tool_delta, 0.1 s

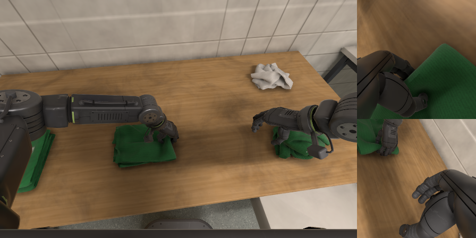R 242 422 239, 0 100 0, -66 0 75, 44, tips 12 11 104, 18 68 105, 3 68 105, -11 68 102, -23 70 92. L -54 605 313, -30 95 -4, -94 -31 -13, 18, tips 13 -28 101, 18 -56 104, 3 -61 104, -11 -62 103, -23 -63 92. Base. Head 0 55. Camera 1423, 0 82 57, 100 0 0

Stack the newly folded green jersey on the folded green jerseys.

R500500500500500500501t500500500m500499500r500499500l500500500 L500502501499500500482t502485495i500510497m500508500r500507500l500506500 B500500500
